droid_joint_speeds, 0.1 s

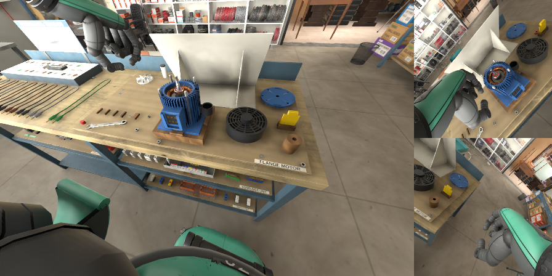R joints 119 96 -72 128 98 -87 24, 382 -335 274, 0 1 -100, 99 17 1, 11, tips 18 29 106, 17 66 108, 7 43 74, -10 40 66, -22 39 60. L joints 108 96 -61 128 98 -87 25, 378 324 275, -1 1 -100, -98 18 1, 7, tips 17 -31 106, 18 -62 108, 6 -43 74, -10 -40 66, -21 -39 60. Torso joints 226. Base. Head 21 43. Camera 140 27 411, 58 27 -77, 36 -93 -6

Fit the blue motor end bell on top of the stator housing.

[-0.02, -0.03, -0.02, -0.04, -0.02, 0.02, -0.01, 0.89, 0.000, 0.000, 0.000, 0.000, 0.000, 0.000, 0.000, 0.000, 0.000, 0.000, 0.000, 0.000, 0.000, 0.000, 0.000, -0.02, -0.04, -0.01, -0.03, -0.03, 0.00, 0.00, 0.93, 0.000, 0.000, 0.000, 0.000, 0.000, 0.000, 0.000, 0.000, 0.000, 0.000, 0.000, 0.000, 0.000, 0.000, 0.000, 0.000, 0.013, -0.013, 0.01, 0.00, 0.00]
